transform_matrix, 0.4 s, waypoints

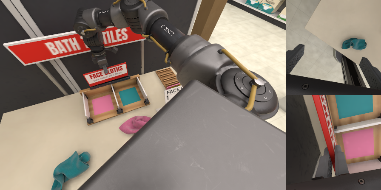R 643 -273 213, -1 -2 -100, -93 38 0, 8. L 496 395 526, 0 0 -100, 0 -100 0, 110. Base. Head -45 55. Camera 102 -50 725, 41 -41 -82, -71 -71 0
right matrix: -0.379 -0.925 -0.006 0.643 -0.925 0.379 -0.025 -0.273 0.025 -0.004 -1.000 0.213; gripper: 0.008
left matrix: 1.000 0.000 -0.001 0.496 0.000 -1.000 -0.001 0.395 -0.001 0.001 -1.000 0.526; gripper: 0.110
base: 0.000 0.000 0.000
head: -0.785 0.960

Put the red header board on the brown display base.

right matrix: -0.391 -0.920 -0.002 0.648 -0.920 0.391 -0.013 -0.279 0.013 -0.003 -1.000 0.206; gripper: 0.000
left matrix: 1.000 0.000 0.000 0.495 0.000 -1.000 -0.002 0.395 0.000 0.002 -1.000 0.526
head: -0.784 0.960
